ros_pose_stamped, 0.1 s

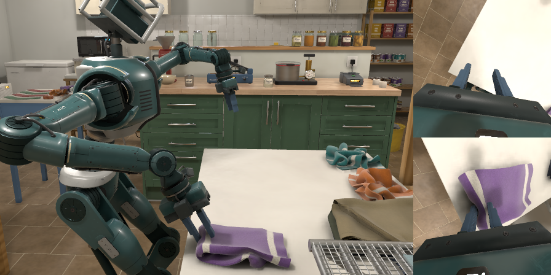R 336 -446 835, 47 -1 -88, 88 0 47, 24. L 420 250 1000, 25 0 -97, 32 -94 9, 49. Base. Camera 375 -1248 1312, -4 96 -28, 100 4 0
right_pose: {position: {x: 0.3358, y: -0.4457, z: 0.8347}, orientation: {x: 0.687, y: 0.685, z: 0.170, w: 0.174}}
right_gripper: {position: 0.0243}
left_pose: {position: {x: 0.4199, y: 0.2497, z: 1.0005}, orientation: {x: 0.978, y: 0.166, z: 0.126, w: 0.024}}
left_gripper: {position: 0.0493}
base: {forward: 0.0000, left: 0.0000, turn_left: 0.000}

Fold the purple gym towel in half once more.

right_pose: {position: {x: 0.3340, y: -0.4459, z: 0.8378}, orientation: {x: 0.689, y: 0.685, z: 0.167, w: 0.165}}
right_gripper: {position: 0.0384}
left_pose: {position: {x: 0.4201, y: 0.2496, z: 1.0004}, orientation: {x: 0.978, y: 0.166, z: 0.126, w: 0.024}}
base: {forward: -0.0001, left: -0.0001, turn_left: 0.000}
